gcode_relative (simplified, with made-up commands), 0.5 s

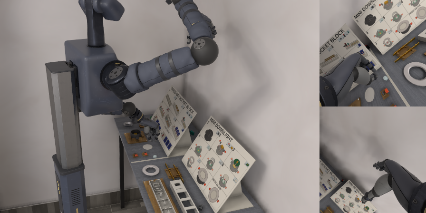R 475 -145 695, 15 1 -99, 99 6 15, 96, tips 15 -12 123, 21 106 124, 4 106 125, -13 107 122, -28 104 102. L 351 17 117, 11 -10 -99, -92 37 -14, 0, tips 15 -37 124, 16 -56 125, 6 -43 74, -10 -40 66, -21 -39 59. Base. Camera -387 -1243 1006, 47 77 -43, 86 -51 4

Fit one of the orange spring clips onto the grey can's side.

T2 G91 G1 X-19.1 Y27.1 Z-19.9 A3.5 B1.6 C4.1 S0.0
